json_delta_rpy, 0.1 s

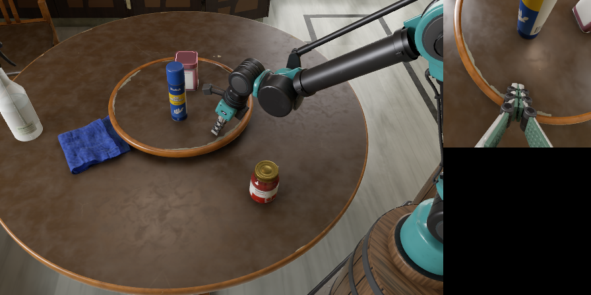R 404 -674 59, 11 -32 -94, -95 -31 0, 0. Camera 923 -50 913, -43 -49 -76, -77 64 2

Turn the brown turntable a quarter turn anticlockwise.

{"arm": {"position": {"x": -13.7, "y": -1.8, "z": 0.0}, "rotation": {"roll": 0.0, "pitch": -0.1, "yaw": 4.2}}}
